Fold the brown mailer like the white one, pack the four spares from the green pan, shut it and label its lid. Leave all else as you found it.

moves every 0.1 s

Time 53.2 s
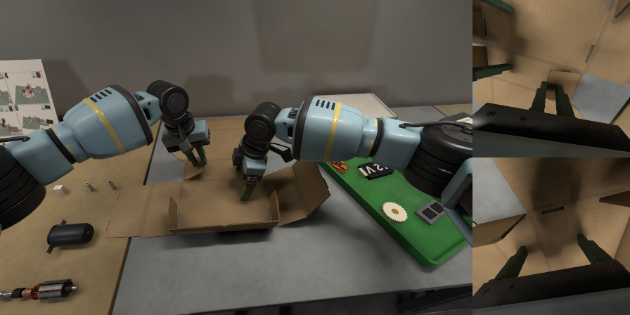C546 R503625342479598497510500401099e581560306 L473616355521598502403521491018e414561293 E495546

L467458497500500500524e472477494
L462470494500500501500
L462485489499500502526
L461503476499500503500
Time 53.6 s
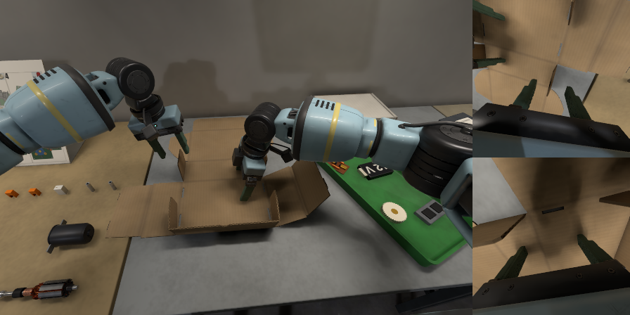C546 R503625342479598497510500401099e581560306 L456602350519598503402519491061e401554289 E495546

L460515465499500504524
L459522458499500506500
L460523457499500506522e460504468
L461524458498500506500e463503466
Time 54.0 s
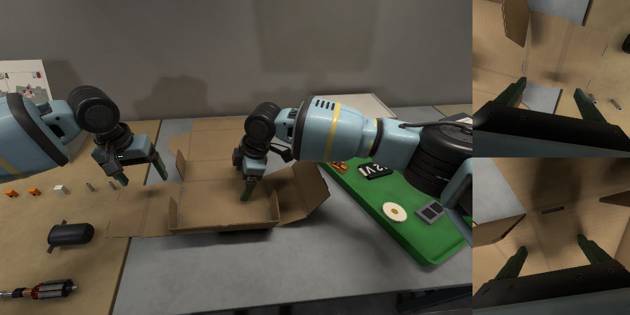C546 R503625342479598497510500401099e581560306 L438611332511599502401511491097e383557276 E495546

L464526462498500505506e469505468
L476528473499500503500e481508477
L489529486499500502500e493510489
L498524496e500508497
